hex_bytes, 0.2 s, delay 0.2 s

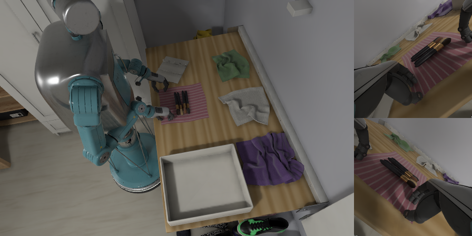R -186 1116 721, 1 99 11, 99 -3 15, 26, tips 16 27 124, 21 67 125, 4 69 125. L -214 1115 926, 4 99 -10, -99 3 -15, 26, tips 16 -26 124, 21 -67 125, 4 -67 125. Base. Camera 1915, -9 84 54, 99 11 0

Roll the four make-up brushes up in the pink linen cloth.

800800800800800800B45800800800800800800800800800800800800800800800B6580C801800800800800800800800800800800
